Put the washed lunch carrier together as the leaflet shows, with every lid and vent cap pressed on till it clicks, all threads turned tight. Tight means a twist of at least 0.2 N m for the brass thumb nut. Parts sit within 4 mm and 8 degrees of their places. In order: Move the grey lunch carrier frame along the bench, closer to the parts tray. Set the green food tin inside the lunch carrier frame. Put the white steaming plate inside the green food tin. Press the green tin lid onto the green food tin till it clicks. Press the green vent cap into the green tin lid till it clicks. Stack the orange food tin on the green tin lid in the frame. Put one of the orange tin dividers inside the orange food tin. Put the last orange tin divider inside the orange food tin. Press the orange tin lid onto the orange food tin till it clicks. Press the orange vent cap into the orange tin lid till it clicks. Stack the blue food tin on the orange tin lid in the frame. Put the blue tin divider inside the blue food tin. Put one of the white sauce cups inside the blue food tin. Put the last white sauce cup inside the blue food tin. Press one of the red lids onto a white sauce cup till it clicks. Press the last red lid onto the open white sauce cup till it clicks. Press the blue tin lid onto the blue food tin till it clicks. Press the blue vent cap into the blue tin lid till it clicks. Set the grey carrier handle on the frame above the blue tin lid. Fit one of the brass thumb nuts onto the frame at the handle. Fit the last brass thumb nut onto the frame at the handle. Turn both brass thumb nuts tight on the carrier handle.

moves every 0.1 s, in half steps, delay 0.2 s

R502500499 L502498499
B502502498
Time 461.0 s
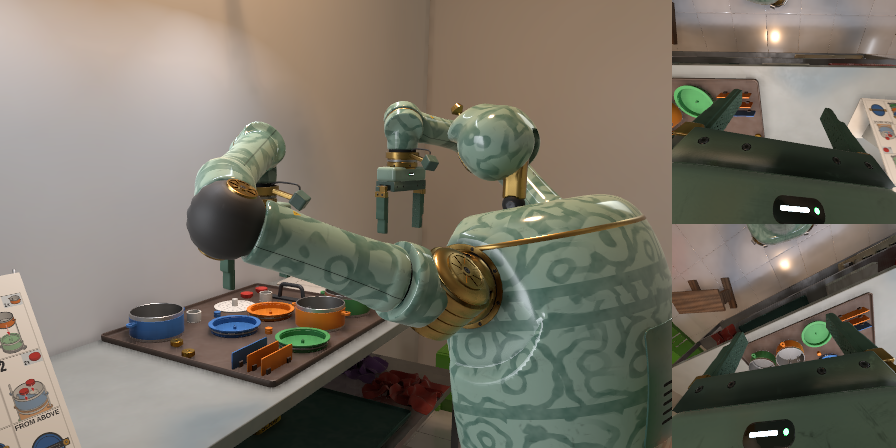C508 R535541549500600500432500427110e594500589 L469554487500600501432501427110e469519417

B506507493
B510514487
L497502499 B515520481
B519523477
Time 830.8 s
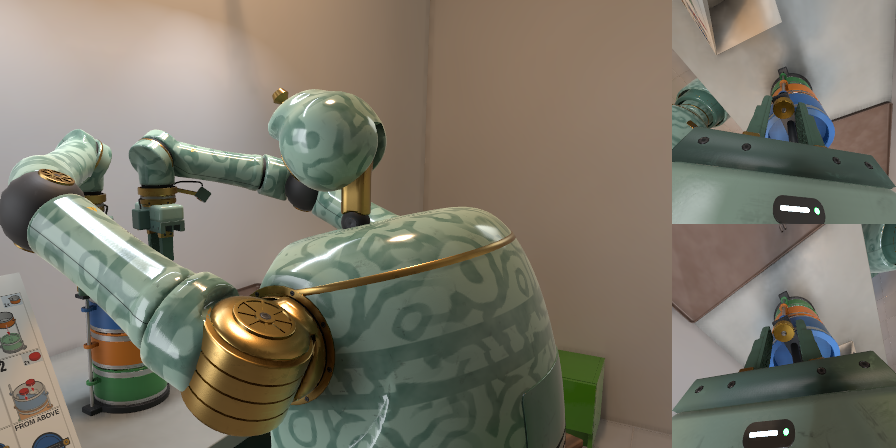C508 R420557514501600501572500431034e488518532 L399558484499600500463499593034e417517415

hold
R502498499500500500484 L502498499500500500484
hold
hold
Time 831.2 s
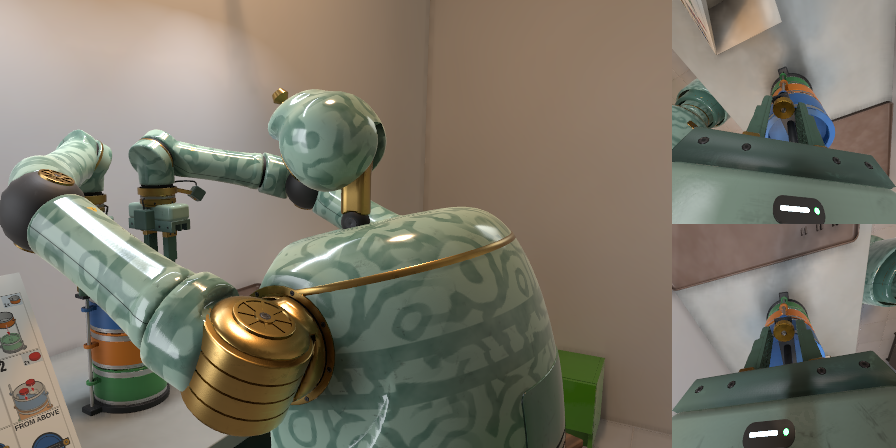C508 R420557514501600501586499449034e488517532 L399559484499600500464499593034e417517415

hold
hold
L502498499500500500492
R502500499500500500490
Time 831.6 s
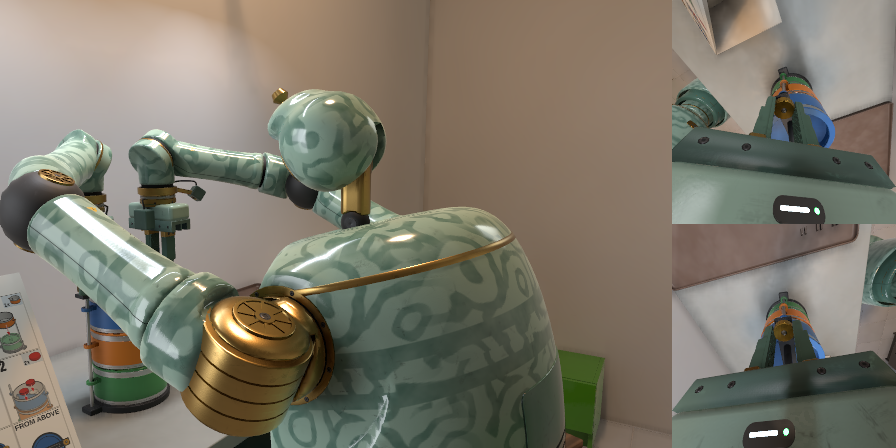C508 R420557514502600501586499449025e488517532 L399559484499600500463499593024e417517415

hold
L502498499500502500500
hold
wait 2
R502500499500510500500
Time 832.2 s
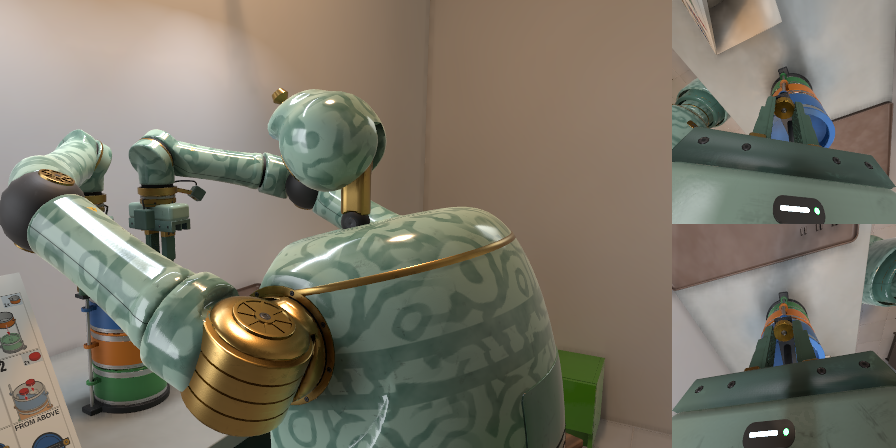C508 R420557514502600501586499449025e488517532 L399559484499600500464499593024e417517415

R502500499500518500500
R502500499500520500500
R502498499500520500500
R502498499500522500500
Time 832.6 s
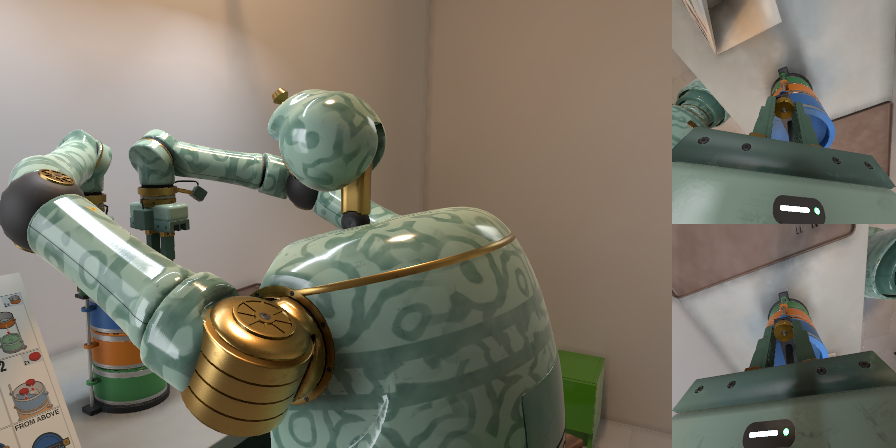C508 R420557514501600501581499442024e488517532 L399559484499600500464499593024e417517415

R502498499500522500500
R502498499500522500500
R502498499500522500500
R502498499502516499500
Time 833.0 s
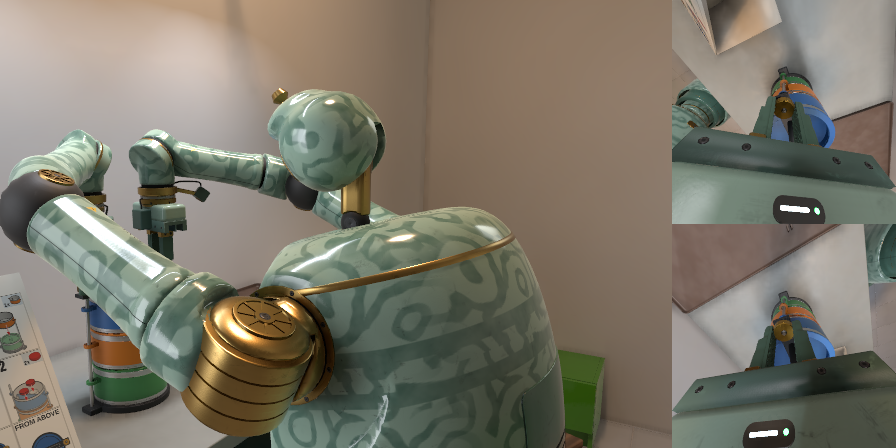C508 R420557514501600500572499430024e488518532 L399559484499600500464499593024e417517415

R502500499502512499500
R502498499500498500500
hold
hold
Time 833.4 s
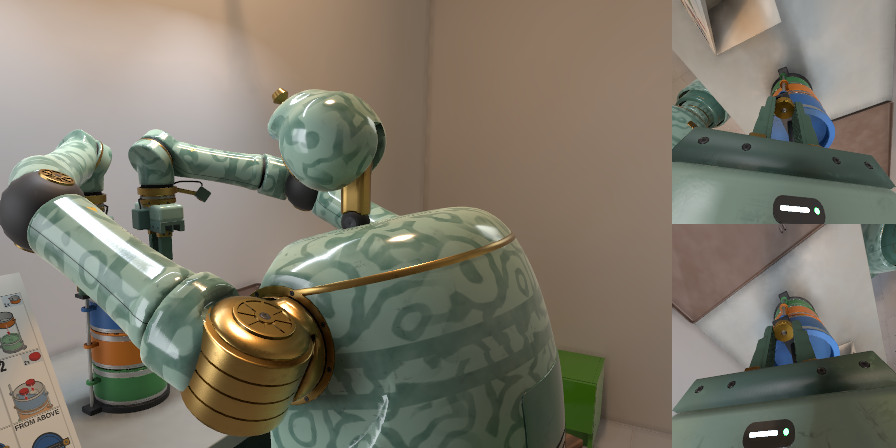C508 R420557514502600501566499425024e488518532 L399559484499600500464499593024e417517415

hold
hold
R502498499498506501500 L502498499500506500500
R502498499500514500500 L502498499500510500500
R500498500500518500500 L502498499500514500500
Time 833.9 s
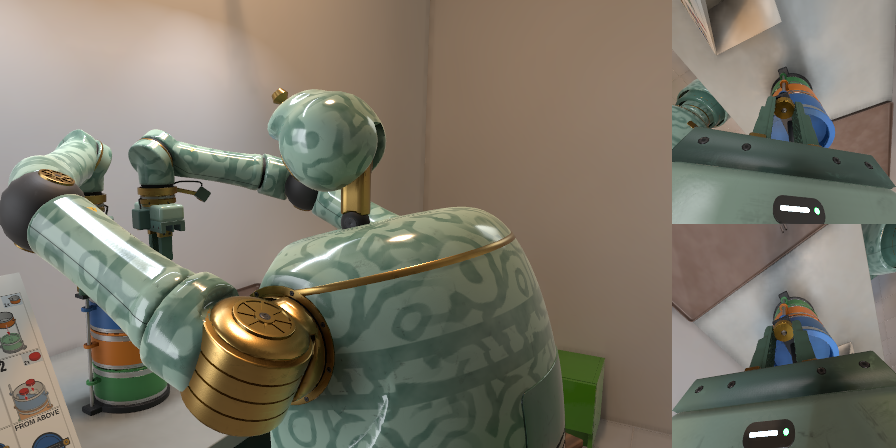C508 R420557514502600501566499425024e488518532 L399559484499600500464499593024e417517415

R500498500501520502500 L503498497500516500500
R499498503501516502500
L506498498499508498500
hold
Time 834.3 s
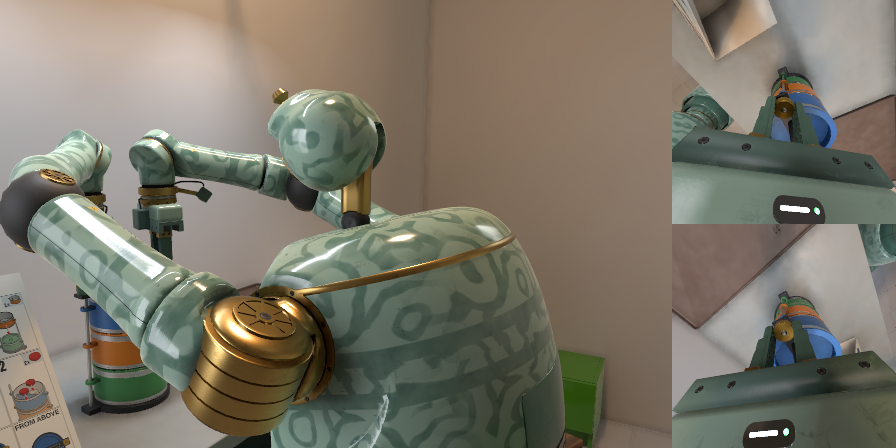C508 R421557513502600500559499419024e488518532 L398559484499600501471499596025e417517415

hold
R502498499500500500500 L502498499500500500500
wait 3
R498498501500500500513 L503498497500498500513
R496494501501498502500 L503494497500496500500
R498476501 L503476497
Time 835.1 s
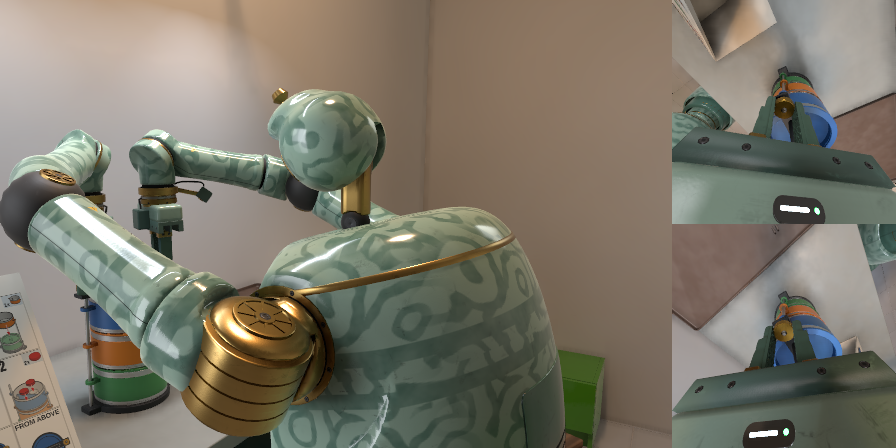C508 R421557513502600500559499419024e488518532 L398559484499600501472499596025e418517415

R500454500 L504454499
R504428500 L503428497
R514414503 L506414489
R545434506 L517434457
